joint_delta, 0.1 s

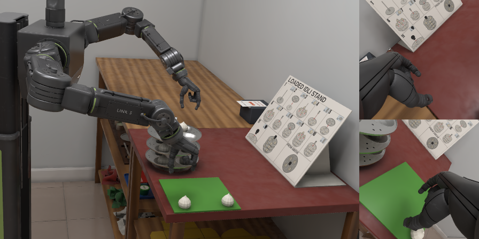R joints 105 78 -117 100 95 -41 -6, 517 -374 92, -2 1 -100, 90 43 -1, 37, tips 13 5 105, 13 73 105, 6 37 62, -9 34 55, -18 34 49. L joints 109 54 -124 112 62 -38 73, 542 178 105, -2 -24 -97, -100 9 0, 27, tips 13 -12 104, 13 -66 105, 5 -36 63, -8 -34 56, -18 -33 50. Torso joints 717. Base. Camera 462 -1672 703, 2 94 -33, 100 1 9

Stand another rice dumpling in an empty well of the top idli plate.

R447478498336734502160501t500500500i500499500m500501499r500500500l500499501 L501500500500502500499501t500501500m500499500r500500499l500500500 B500500500
